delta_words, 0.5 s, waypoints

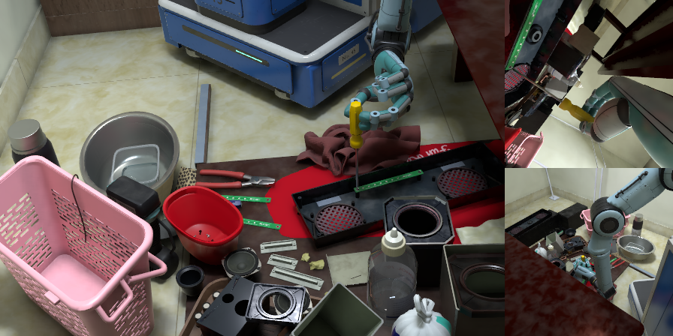R 124 775 1036, -76 -2 -65, 65 1 -76, 17, tips 17 38 148, 27 74 150, 7 73 149, -12 51 66, -26 49 61. Camera 1002, -6 65 76, 100 10 0

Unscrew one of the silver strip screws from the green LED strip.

R down 3 close 15t501530488i498483494m499485493r500500500l501499501
